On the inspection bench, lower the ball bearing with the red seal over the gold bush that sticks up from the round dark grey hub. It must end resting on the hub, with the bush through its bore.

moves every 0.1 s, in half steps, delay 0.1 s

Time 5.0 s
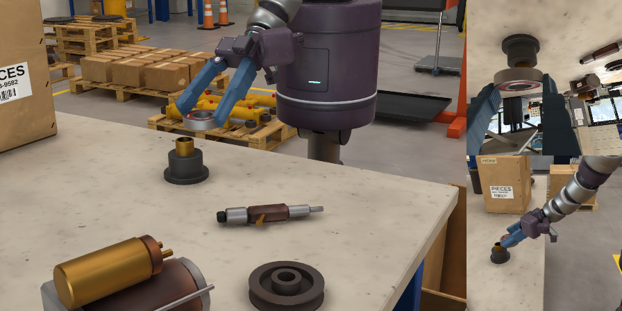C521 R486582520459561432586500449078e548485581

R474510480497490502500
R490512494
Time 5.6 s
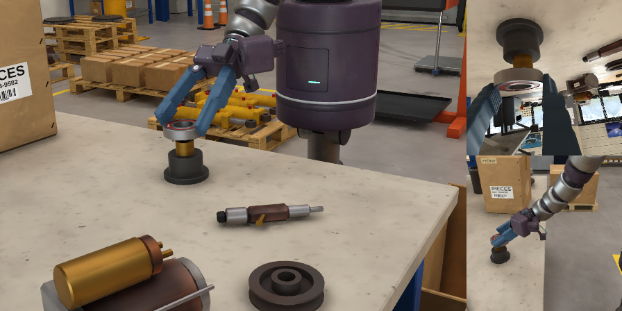C521 R481586516463560429588500453078e541489580

R501496502
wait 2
R502496499
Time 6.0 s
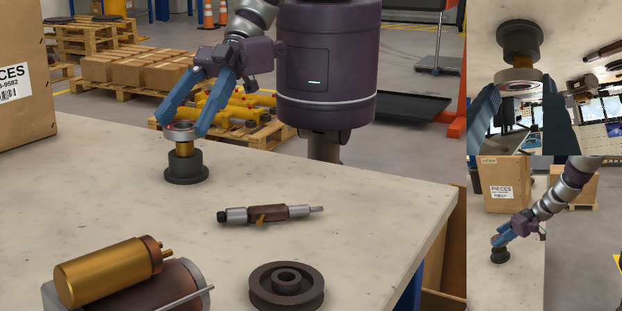C521 R481586516463560429589500453078e541489580

R503496494
R503498494
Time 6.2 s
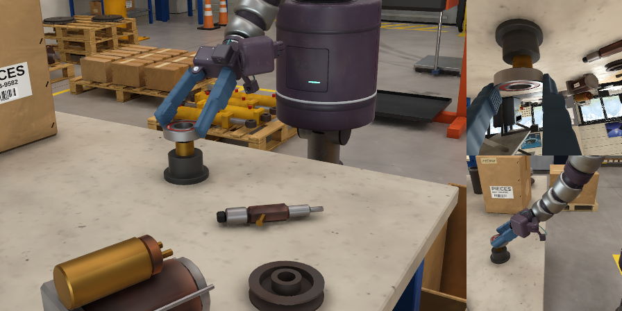C521 R481586515463560429589500453078e541490580

R502498496
R501498497
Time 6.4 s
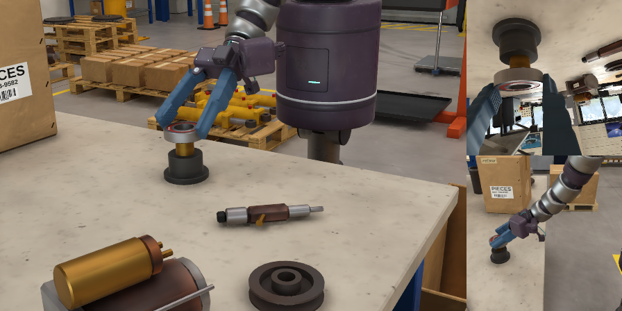C521 R481587514463560429589500454078e541490580

R502496499
R501498502
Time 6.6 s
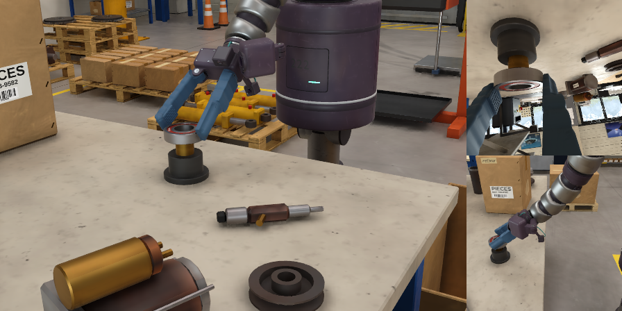C521 R482587514463560429589500454078e541490579

R499500503501500502500
R499502503
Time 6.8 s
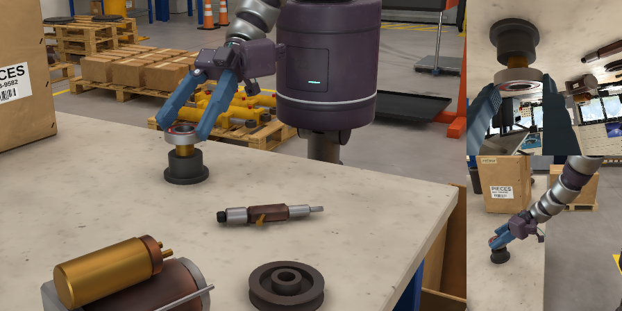C521 R481588513463560429589500454078e541491579

R500502504
R501494502
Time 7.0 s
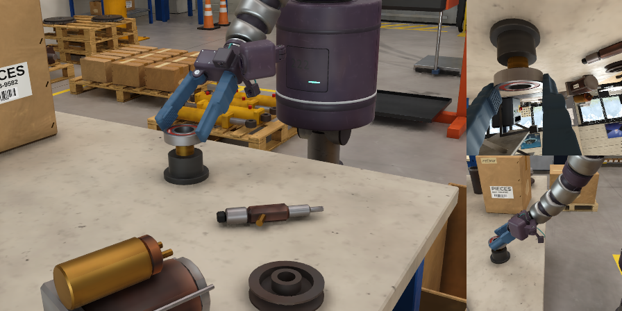C521 R482588514462560429589501454078e541491579

R499494503
hold
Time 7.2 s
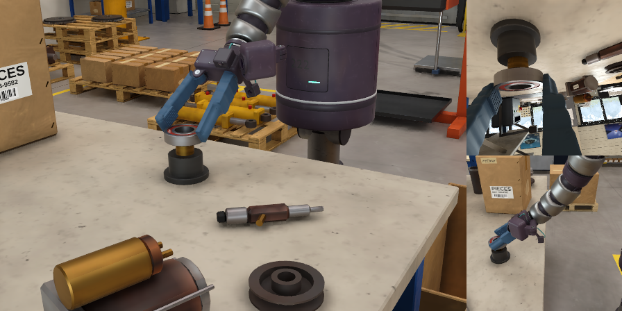C521 R481588513463560429589500454078e541491579

hold
hold
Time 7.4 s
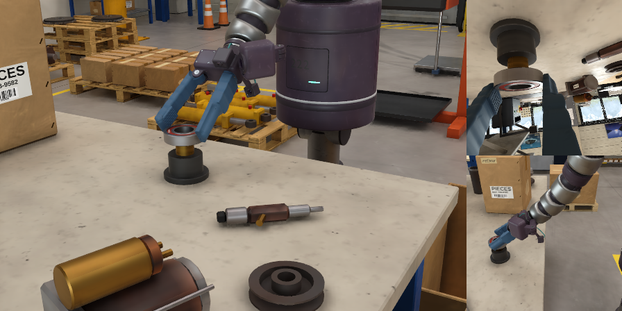C521 R481588513463560429589500454078e541491579

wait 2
R502492503
R503490505
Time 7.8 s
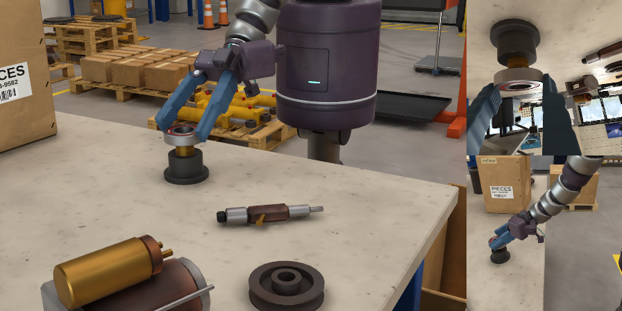C521 R482587514463560429589500454078e541491579

hold
R501496502
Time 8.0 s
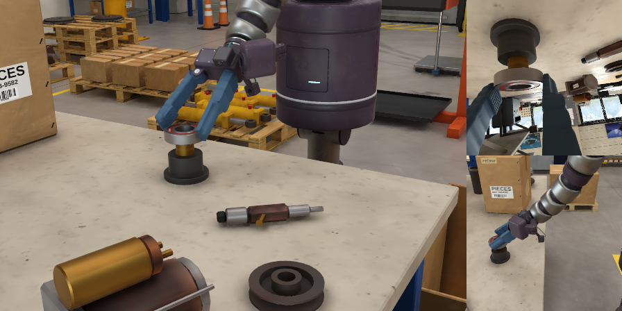C521 R482587514463560429589500454078e541490579

R501500502
R500502504
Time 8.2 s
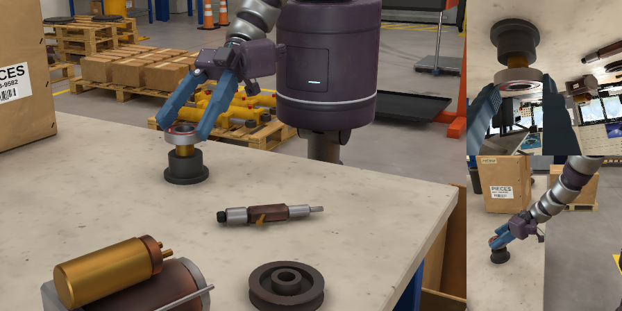C521 R482588514463560429589500454078e541491579

R500502504
R501508502
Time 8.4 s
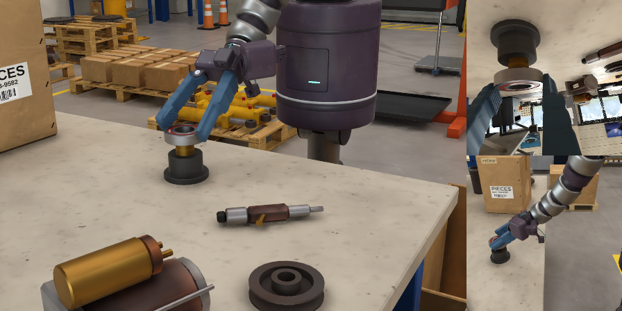C521 R482588514462560429589502454078e542491579

R501494502
hold
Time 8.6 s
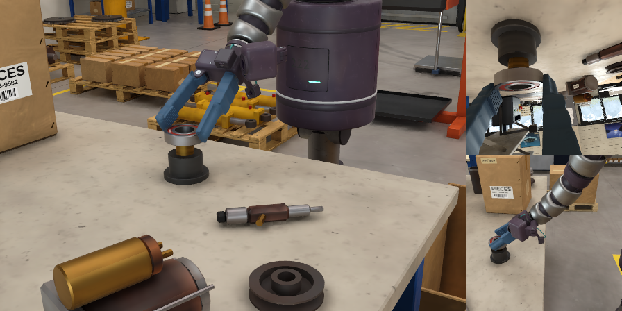C521 R482588514462560429589502454078e542492579

hold
hold
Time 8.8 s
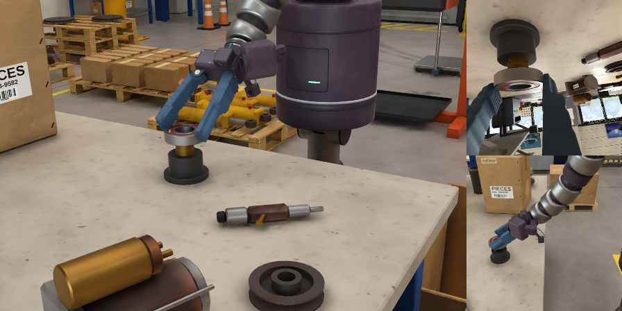C521 R482588514463560429589500454078e541491579

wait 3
R499494503
hold
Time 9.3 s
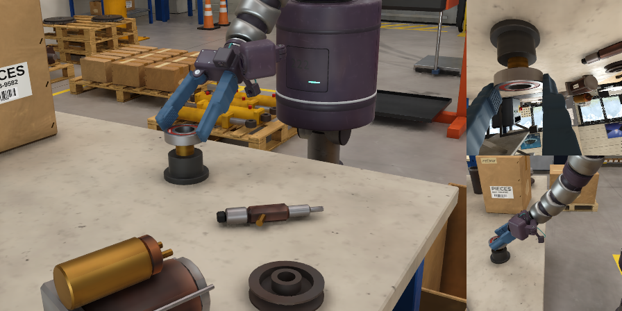C521 R482588514463560429589500454078e541491579

R499496503
hold
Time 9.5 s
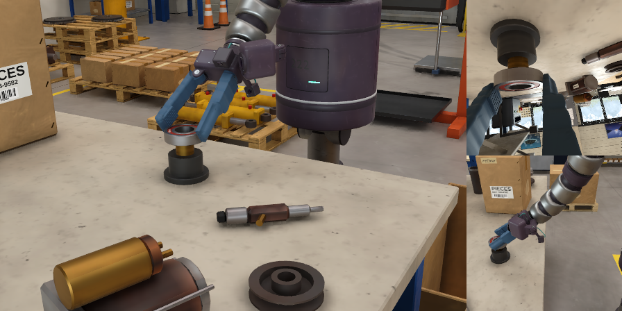C521 R482588514463560429589500454078e541491579

R500498504
R500498504
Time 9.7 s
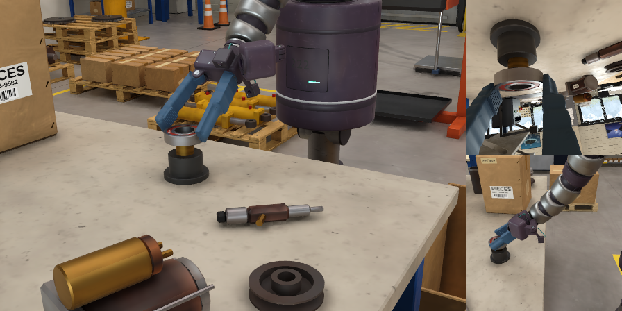C521 R482588514463560429589500454078e541491579

R499498503
R501500502
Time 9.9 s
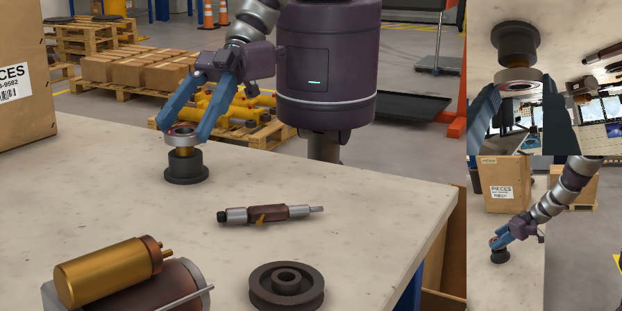C521 R481589514463560429589500454078e541491579

R502502503
R502504503
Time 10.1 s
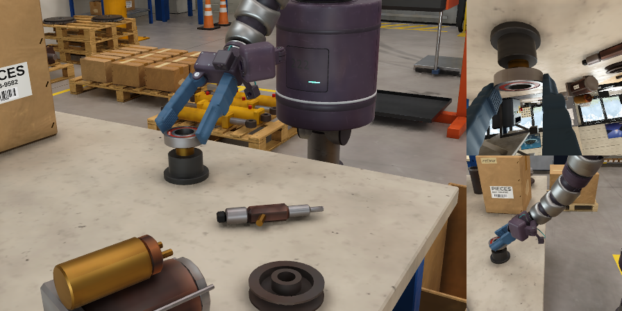C521 R482589514463560429589500454078e541492579

R500504504
R499504503
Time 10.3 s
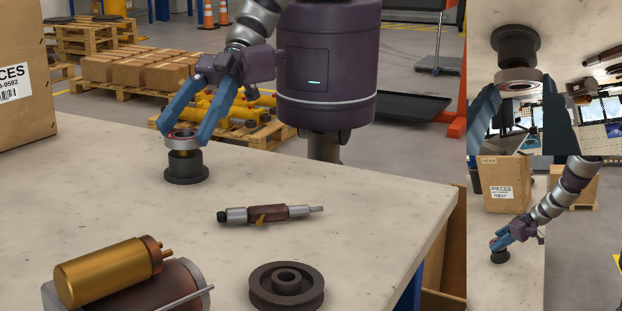C521 R481591514463560429589500454078e541493579

R501504502
R501506502
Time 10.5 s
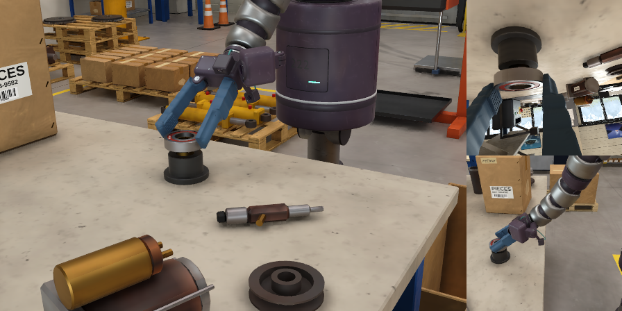C521 R481592514463560429589500454078e540494579

R502506503
R502506503
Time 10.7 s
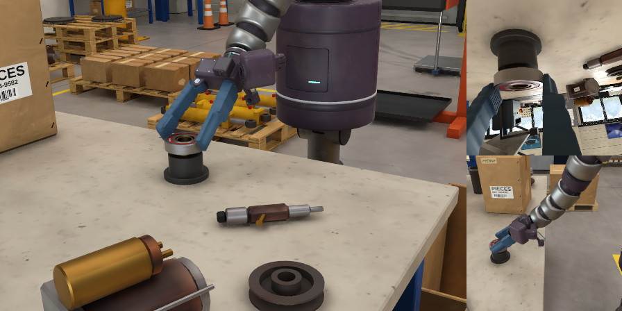C521 R482593514463560429589500454078e540495579

R500504504
R499502503
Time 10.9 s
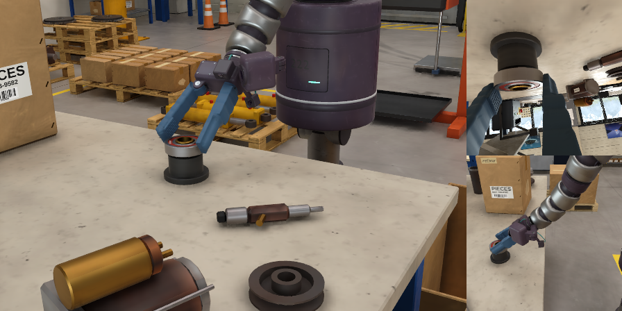C521 R481594514463560429589500454078e540496579

R501500502
hold
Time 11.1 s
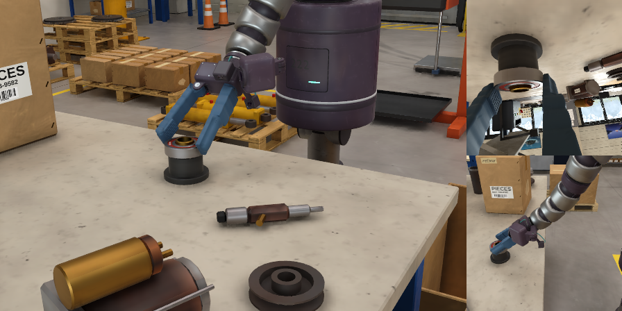C521 R481595514463560429589500454078e540497579

R502496503
hold
